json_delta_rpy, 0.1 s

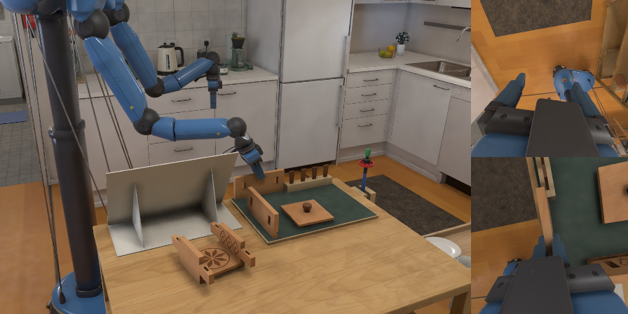R 646 -249 97, 42 14 -90, 31 -95 -1, 15. L 485 415 185, 0 0 -100, 0 -100 0, 94. Base. Camera 450 -1738 809, 6 92 -39, 100 -7 1

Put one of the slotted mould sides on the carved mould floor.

{"right": {"position": {"x": 0.1, "y": 0.1, "z": 9.6}, "grip": 0.01}}
